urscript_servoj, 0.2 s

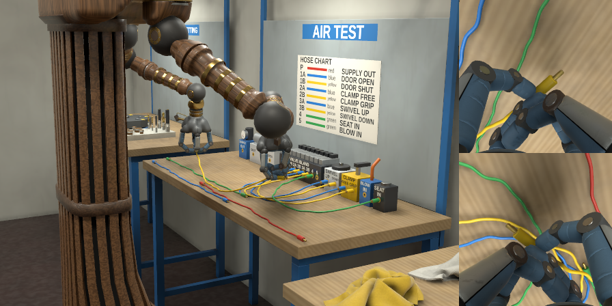R joints 66 60 -110 126 50 -104 -46, 481 -269 90, -1 -19 -98, -34 92 -18, 0, tips 0 35 115, 12 1 157, 1 -7 139, -10 2 156. L joints 76 79 -123 131 51 -81 -43, 448 375 76, 5 17 -98, 29 94 18, 0, tips 0 -36 116, 11 -2 158, 0 6 140, -12 -2 158. Torso joints 464. Base. Camera -643 -2087 628, 45 87 -20, 89 -46 0
servoj([1.1546, 1.0451, -1.9113, 2.2053, 0.8729, -1.8135, -0.8062]) # right
rq_move(255) # right
set_thumb([0.000, 0.035, 0.115]) # right
set_index([0.012, 0.001, 0.157]) # right
set_middle([0.001, -0.007, 0.139]) # right
set_ring([-0.010, 0.002, 0.156]) # right
servoj([1.3294, 1.3775, -2.1537, 2.2785, 0.8939, -1.4104, -0.7496]) # left
rq_move(255) # left
set_thumb([0.000, -0.036, 0.116]) # left
set_index([0.011, -0.002, 0.158]) # left
set_middle([0.000, 0.006, 0.140]) # left
set_ring([-0.012, -0.002, 0.158]) # left
set_torso([0.464])
set_base([0.000, 0.000, 0.0000])

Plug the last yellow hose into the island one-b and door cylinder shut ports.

servoj([0.9848, 1.1590, -1.8805, 2.1440, 0.9836, -1.7486, -0.8263]) # right
set_thumb([0.000, 0.034, 0.120]) # right
set_index([0.005, 0.002, 0.152]) # right
set_middle([0.000, -0.013, 0.131]) # right
set_ring([-0.004, 0.001, 0.151]) # right
servoj([1.2896, 1.4281, -2.1174, 2.2559, 0.9416, -1.3708, -0.8862]) # left
set_thumb([0.000, -0.034, 0.122]) # left
set_index([0.004, -0.001, 0.153]) # left
set_middle([0.000, 0.012, 0.132]) # left
set_ring([-0.005, -0.002, 0.153]) # left
set_base([0.000, 0.000, 0.0005])
